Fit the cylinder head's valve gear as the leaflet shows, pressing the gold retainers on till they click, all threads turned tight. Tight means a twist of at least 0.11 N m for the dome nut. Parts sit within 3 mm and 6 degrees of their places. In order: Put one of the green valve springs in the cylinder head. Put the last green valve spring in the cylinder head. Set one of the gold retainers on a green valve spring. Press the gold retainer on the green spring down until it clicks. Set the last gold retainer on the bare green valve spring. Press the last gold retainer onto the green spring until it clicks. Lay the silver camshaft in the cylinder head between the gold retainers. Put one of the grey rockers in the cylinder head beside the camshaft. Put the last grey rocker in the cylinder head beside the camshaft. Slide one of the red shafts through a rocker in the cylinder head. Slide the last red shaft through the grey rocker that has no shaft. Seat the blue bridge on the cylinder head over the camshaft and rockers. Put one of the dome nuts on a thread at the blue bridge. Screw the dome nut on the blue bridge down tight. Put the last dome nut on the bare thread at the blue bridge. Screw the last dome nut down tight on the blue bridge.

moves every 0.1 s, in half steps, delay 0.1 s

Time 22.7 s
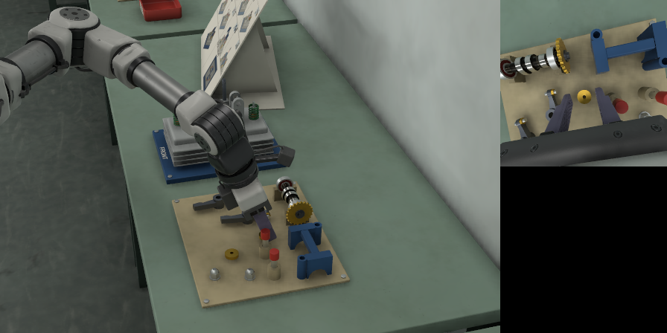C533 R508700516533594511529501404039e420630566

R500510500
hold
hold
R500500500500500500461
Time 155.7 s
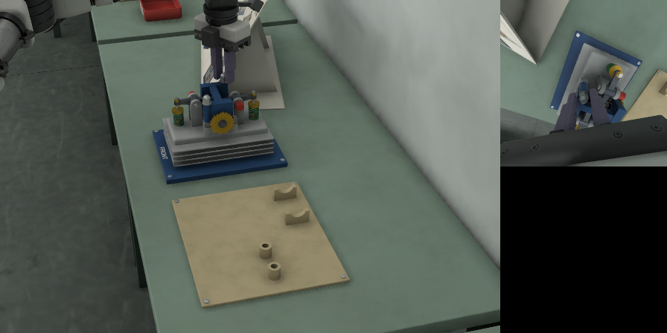C533 R485668603501600502584500446022e400616570

R500498500498382500500
R500500500498382500500
R500500500500382500500e500500500
R500500500500382500500
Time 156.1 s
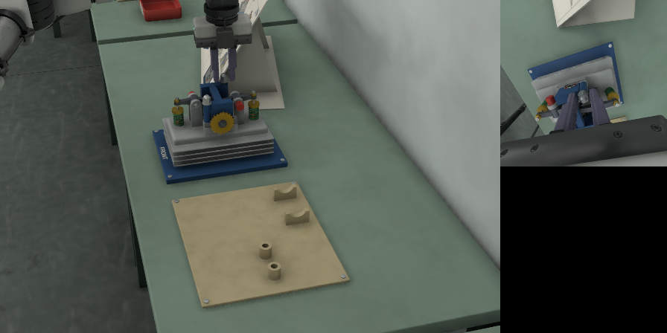C533 R485667603501600502592499540022e401615570

R500500500500382498500
R500500500500382500500
R500500500500382500500
R500500500500384500500
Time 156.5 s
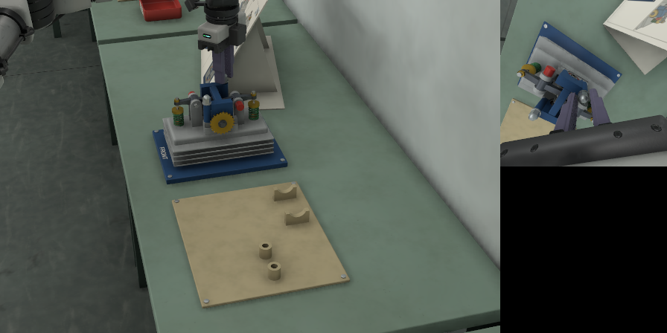C533 R485667603500600502528498596022e401613570

R498500500500384500500
R498500500500382498500
R500500500500382498500
R500500500500382500500
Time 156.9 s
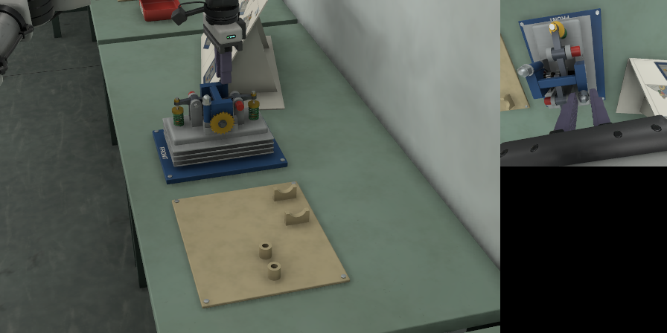C533 R485668603501600502445499583022e401612569

R502500500500382500500
R500500500500382500500
R500498498500382500500
R500498500500382500500
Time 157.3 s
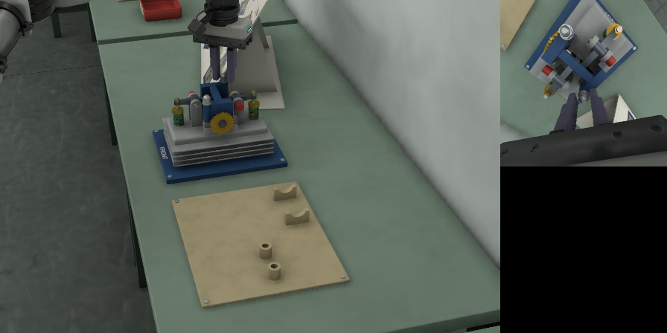C533 R485667603500600502401500511022e401609569

R500500500500382500500e500496500
R500502500500382500500
R500502500500382500500
R500500500500390500479
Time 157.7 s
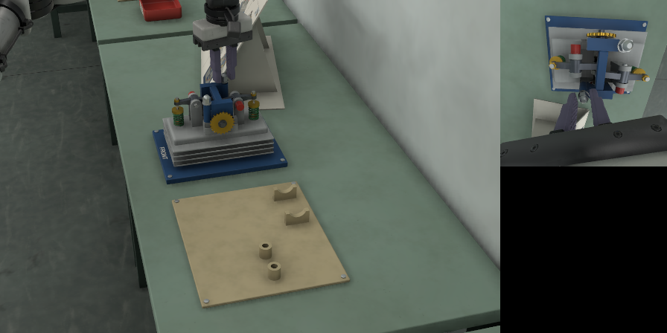C533 R485668603500600501421501439022e401608569

R500498500500430500500
hold
hold
hold
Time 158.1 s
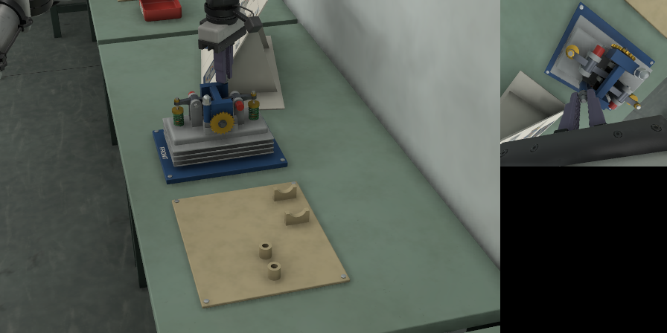C533 R485667603500600501452501412014e402606568

hold
R500500500500548500500
R500500500500596500500
R500500500500616500500
R500500500500618500500
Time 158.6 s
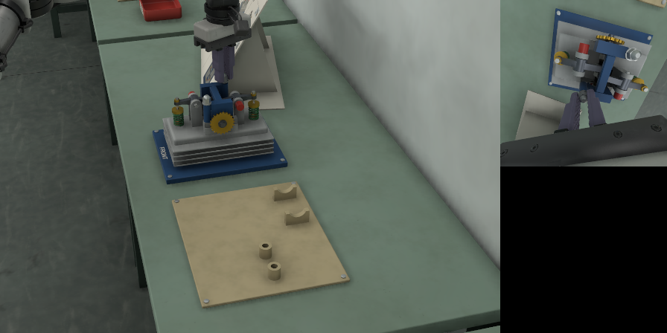C533 R485667603500600501413501451013e401608569

R500500500500618500500
R500500500500618500500
R500500500500618500500
R500500500500618500500
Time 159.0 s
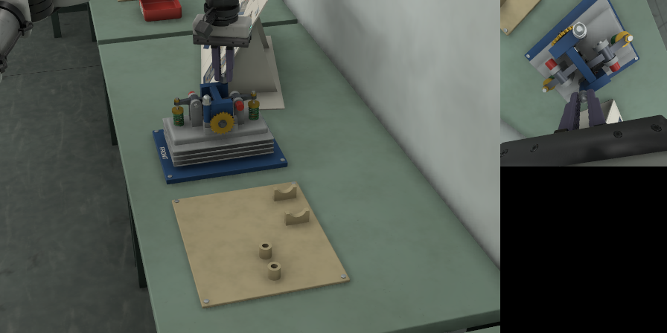C533 R485667603500600502403500525013e401610569

R500500500500618502500
R500500500500618502500
R500500500500618500500
R500500500500618500500
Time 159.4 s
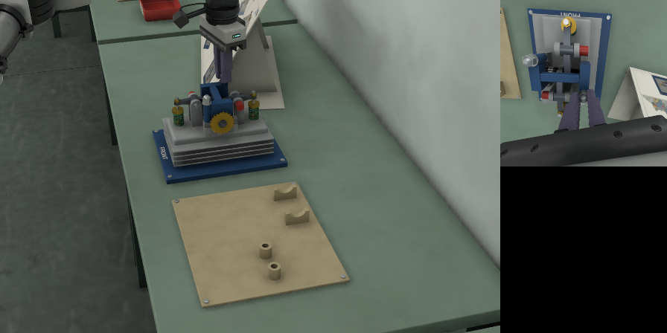C533 R485668603500600502457498590013e401612569

R502500500500618500500
R502500500500618500500
R502500500500618502500
R500500500500618502500
